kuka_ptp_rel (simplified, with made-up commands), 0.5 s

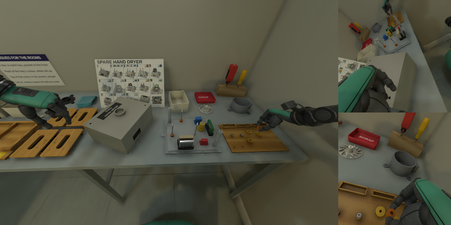R joints -12 70 21 105 71 -56 26, 487 -447 77, 5 25 -97, 97 -23 -1, 6, tips 15 31 124, 16 58 126, 7 45 64, -10 43 57, -22 41 52. L joints 82 88 -66 101 124 -81 -62, 421 366 194, -1 -1 -100, -27 96 0, 26, tips 15 -19 124, 15 -75 125, 7 -43 74, -10 -40 66, -21 -39 59. Torso joints 240. Base. Camera 145 -3 479, 75 -3 -66, -3 -100 0

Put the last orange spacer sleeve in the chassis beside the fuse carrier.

R: PTP_REL {A1 32.49, A2 0.50, A3 -29.26, A4 -0.27, A5 16.49, A6 -7.72, A7 -24.48}
R: GRIP(0.0)
R: SET_thumb({thumb_x 0.5, thumb_y 4.2, thumb_z -1.8})
R: SET_index({index_x 0.7, index_y -4.1, index_z -2.0})
R: SET_middle({middle_x -1.0, middle_y 0.1, middle_z -1.0})
R: SET_ring({ring_x -0.9, ring_y 1.0, ring_z -0.6})
R: SET_little({little_x -0.2, little_y 0.0, little_z -1.4})
L: GRIP(25.7)
